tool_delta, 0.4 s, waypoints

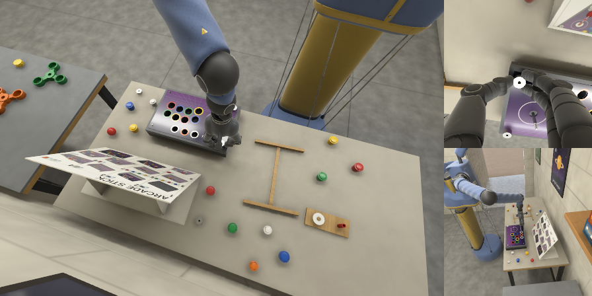R -7 684 316, 0 100 0, -98 0 17, 13, tips 0 -19 176, 15 16 177, -15 17 177. Base. Camera 765, -1 92 40, 100 1 0

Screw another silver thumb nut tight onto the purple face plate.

R502502500500500590487t500507497i500495498m500494498 B500500500
